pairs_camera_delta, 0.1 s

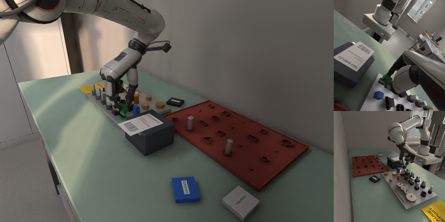R -157 -20 721, -4 89 46, -78 26 -57, 2, tips 21 49 176, 23 81 177, 9 65 89, -14 61 80, -31 59 72. Base. Camera 394, 3 -89 -46

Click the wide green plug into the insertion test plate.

position x=+0 y=+0 z=+0 rotation rx=+0.2 ry=+0.0 rz=+0.0 grip=-2 thumb thumb_x=+2 thumb_y=+23 thumb_z=-8 index index_x=+4 index_y=-22 index_z=-9 middle middle_x=+0 middle_y=+0 middle_z=+0 ring ring_x=-1 ring_y=+0 ring_z=+0 little little_x=+1 little_y=+0 little_z=+0 | base forward=+0 left=+0 turn_left=+0.0
